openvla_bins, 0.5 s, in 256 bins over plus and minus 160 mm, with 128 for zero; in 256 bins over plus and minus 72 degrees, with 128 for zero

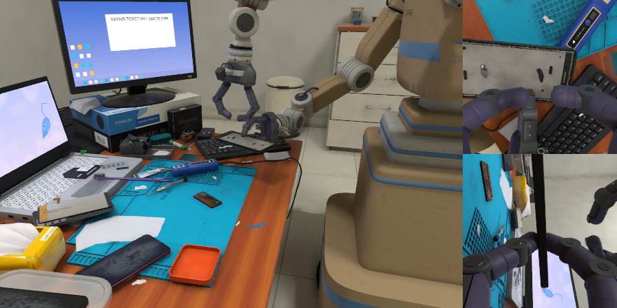R 37 -46 940, -64 27 -72, -5 -95 -31, 0, tips 0 -7 145, 0 7 145. L 7 -86 898, -9 92 37, -85 -26 46, 17, tips 0 17 130, 0 -17 131. Camera 421, 0 -92 -39

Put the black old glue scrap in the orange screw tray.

128 128 128 128 128 128 1 128 128 128 128 128 128 127 130 134 130 115 114 35 128 128 128 128 128 128
